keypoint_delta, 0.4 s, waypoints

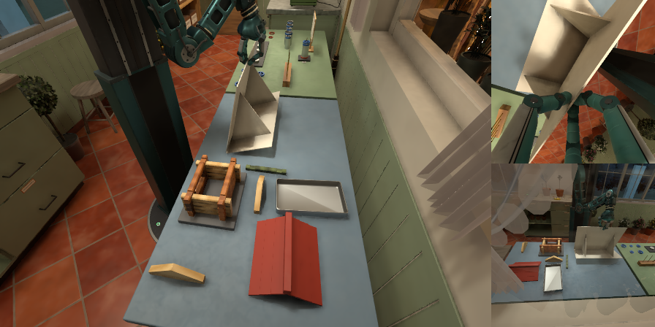R -6 379 917, -18 98 4, -97 -18 16, 0, tips 0 -11 149, 6 3 147, -6 3 147. Base. Camera 666, -2 71 70, 100 3 0

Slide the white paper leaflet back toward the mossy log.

R481480499529503495506503498t500520488i480488484m520488484
